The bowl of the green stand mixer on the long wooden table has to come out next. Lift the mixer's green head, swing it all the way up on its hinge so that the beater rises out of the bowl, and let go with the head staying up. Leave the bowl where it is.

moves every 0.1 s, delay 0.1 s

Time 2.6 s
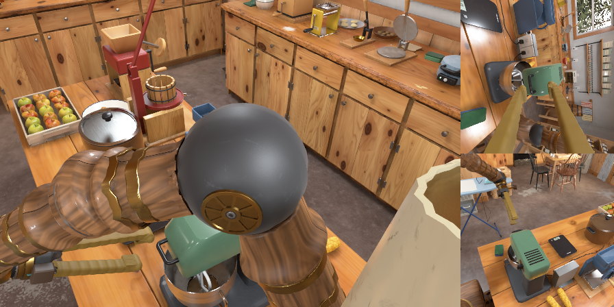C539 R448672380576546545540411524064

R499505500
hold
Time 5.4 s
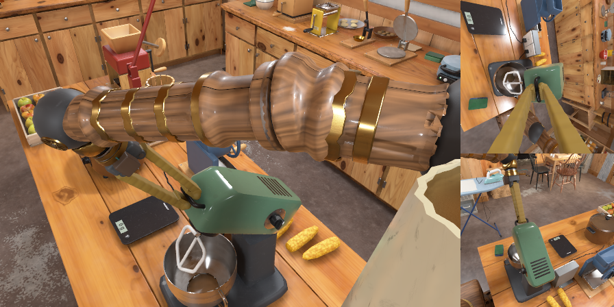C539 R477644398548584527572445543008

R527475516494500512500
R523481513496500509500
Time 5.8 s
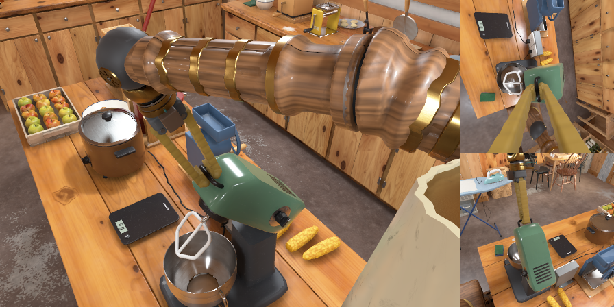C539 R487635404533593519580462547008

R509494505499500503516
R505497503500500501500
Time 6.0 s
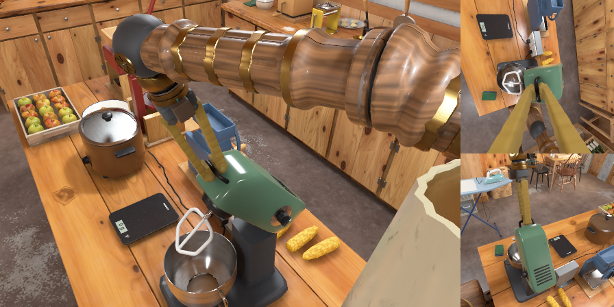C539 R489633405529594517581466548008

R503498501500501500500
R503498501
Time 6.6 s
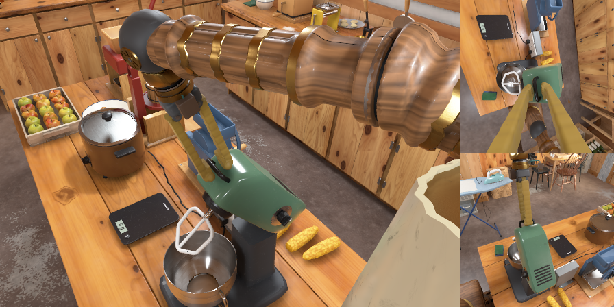C539 R491632406529594517581467547024

hold
R498494499500500500518
R496486497500500500534
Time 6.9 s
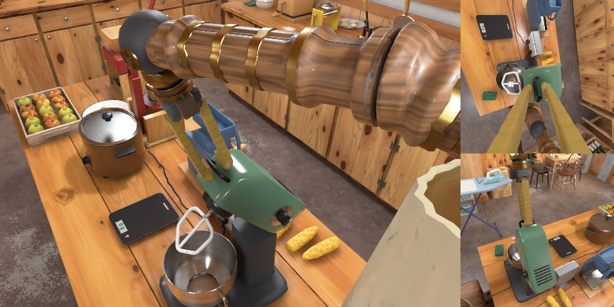C539 R490632406529594517581467547024

R493475495
R490466494500500500540
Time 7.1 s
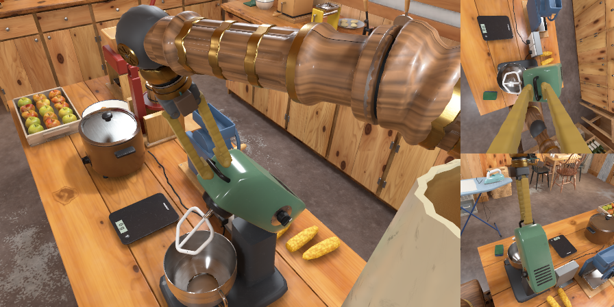C539 R490630405529594517581467547024

R488461494500500500540
R487460493499500500540
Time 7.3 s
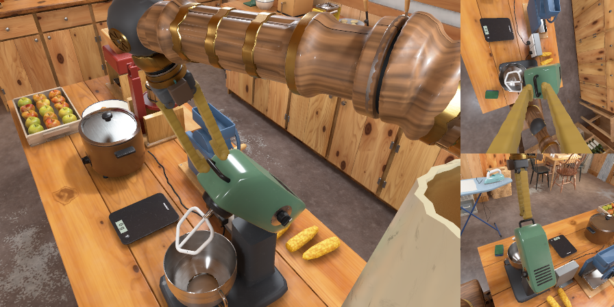C539 R488622404529594517582467547028

R489464493499500500540
R491472495500500500535
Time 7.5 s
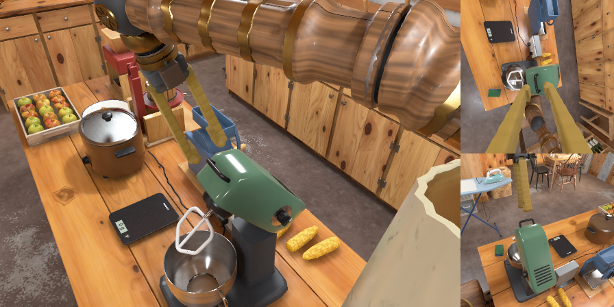C539 R485614402528594517582467548045

R495485498
R499495499
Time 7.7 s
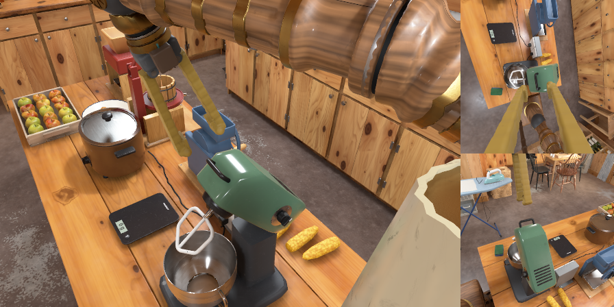C539 R483607401528594517582467548063

hold
hold
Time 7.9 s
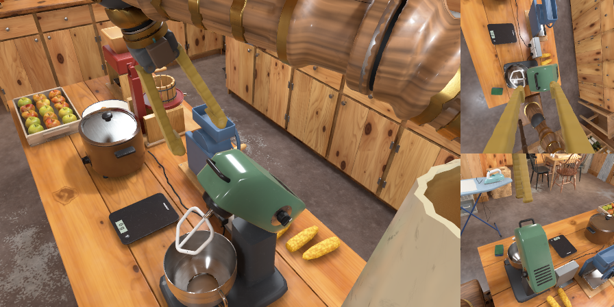C539 R482606401528594517582467548080

hold
hold
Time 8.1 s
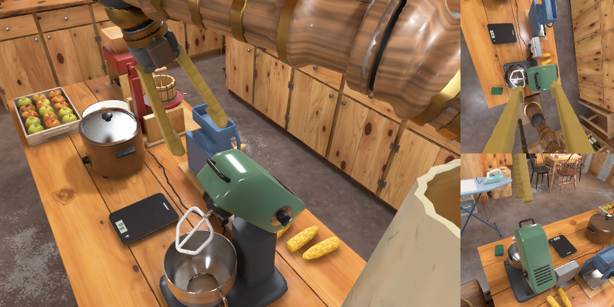C539 R483606401528594517582467548080

hold
hold
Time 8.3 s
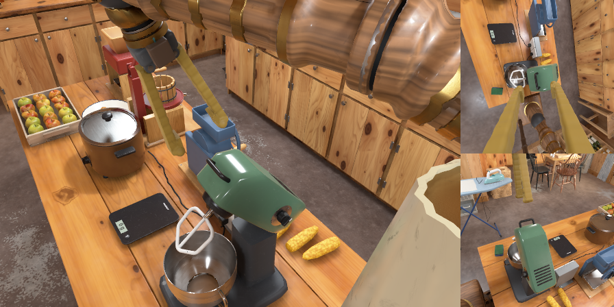C539 R483606401528594517582467548080

hold
hold
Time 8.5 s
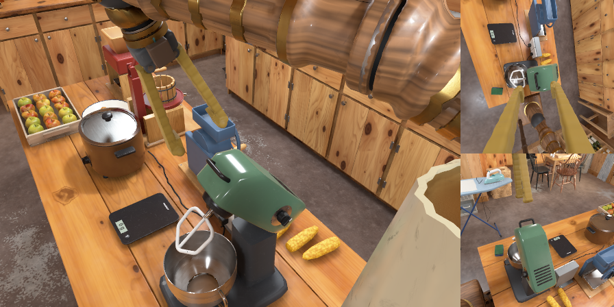C539 R483606401528594517582467548080

hold
hold
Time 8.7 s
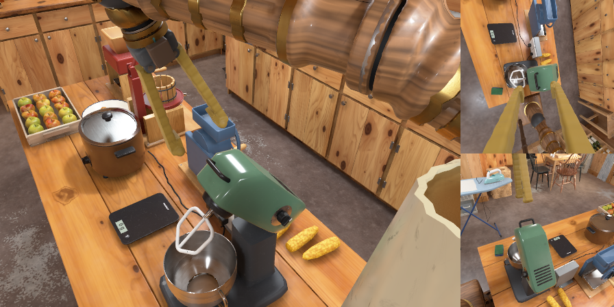C539 R483606401528594517582467548080

done
